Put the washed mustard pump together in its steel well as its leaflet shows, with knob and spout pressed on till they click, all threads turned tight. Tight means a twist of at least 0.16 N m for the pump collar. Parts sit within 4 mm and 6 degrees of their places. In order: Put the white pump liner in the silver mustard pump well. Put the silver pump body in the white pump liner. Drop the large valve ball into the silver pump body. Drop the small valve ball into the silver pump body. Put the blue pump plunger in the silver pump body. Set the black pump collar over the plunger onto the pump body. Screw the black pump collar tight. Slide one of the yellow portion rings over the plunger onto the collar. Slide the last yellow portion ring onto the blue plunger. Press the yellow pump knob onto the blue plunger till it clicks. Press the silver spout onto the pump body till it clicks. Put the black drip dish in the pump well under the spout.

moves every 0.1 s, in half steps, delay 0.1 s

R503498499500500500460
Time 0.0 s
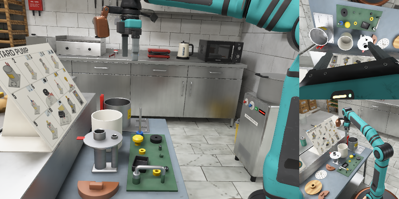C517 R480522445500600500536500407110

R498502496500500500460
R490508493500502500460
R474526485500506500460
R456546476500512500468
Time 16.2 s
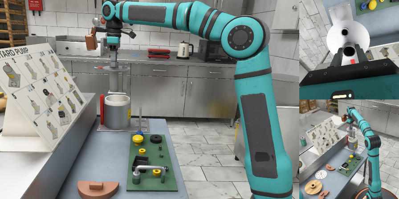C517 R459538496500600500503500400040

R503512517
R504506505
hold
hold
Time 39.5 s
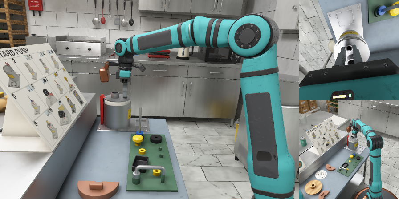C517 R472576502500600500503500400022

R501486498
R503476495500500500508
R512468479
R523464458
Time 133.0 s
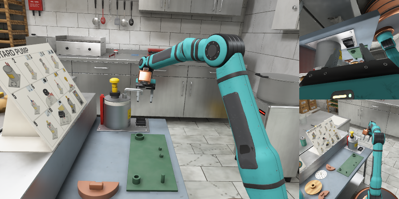C517 R496591528496580440600500494062

hold
hold
hold
hold
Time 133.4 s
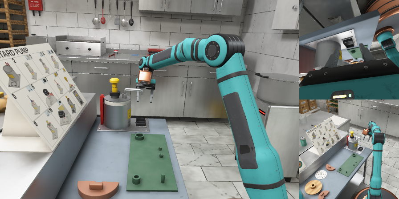C517 R496591528496580440600500494062

done
